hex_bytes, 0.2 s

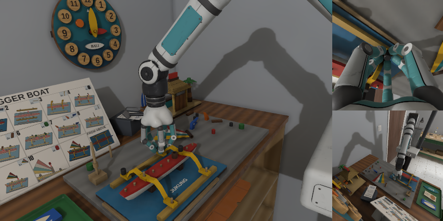R -46 365 646, -1 100 0, 86 1 50, 20, tips 0 -18 146, 17 -5 146, 10 14 147, -11 15 147, -17 -6 146. Base. Camera 432, -2 35 94, 100 6 0

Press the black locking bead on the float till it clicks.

8028017D6800800800DD8800800800800800800800800800800800800800800800800800800
